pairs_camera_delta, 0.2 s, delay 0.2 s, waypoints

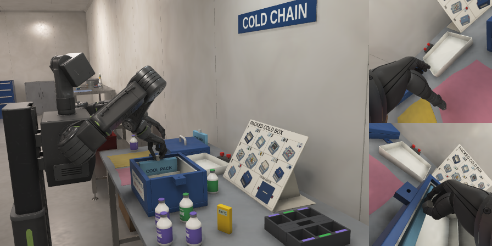R -116 144 1514, 6 97 23, 94 -14 32, 10, tips 12 26 104, 21 49 105, 2 49 104, -9 36 47, -19 35 43. L -152 75 1756, 4 98 18, -94 10 -33, 81, tips 13 10 103, 18 -89 104, 3 -90 105, -11 -90 102, -24 -88 86. Base. Camera 563, -4 -98 -18

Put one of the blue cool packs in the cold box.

R: position x=+1 y=+26 z=+5 rotation rx=+0.1 ry=-0.4 rz=+0.2 grip=-9 thumb thumb_x=+4 thumb_y=+25 thumb_z=-10 index index_x=-4 index_y=-14 index_z=-7 middle middle_x=+2 middle_y=-13 middle_z=-7 ring ring_x=+0 ring_y=+0 ring_z=+0 little little_x=+1 little_y=-1 little_z=+1 | L: position x=-1 y=+0 z=+0 rotation rx=+0.1 ry=+0.0 rz=+0.0 | base forward=+0 left=+0 turn_left=+0.0
